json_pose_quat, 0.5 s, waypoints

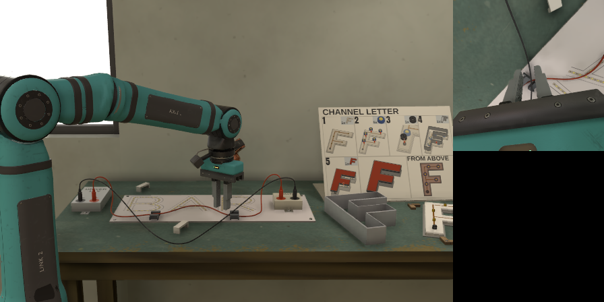R 441 -375 50, 0 0 -100, 61 79 0, 22. Camera -915 -343 533, 97 -3 -24, -3 -100 0
{"arm": {"position": [0.441, -0.375, 0.050], "rotation": [0.001, -0.323, -0.946, -0.001], "gripper": 0.022}}

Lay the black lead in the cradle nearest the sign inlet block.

{"arm": {"position": [0.441, -0.375, 0.013]}}
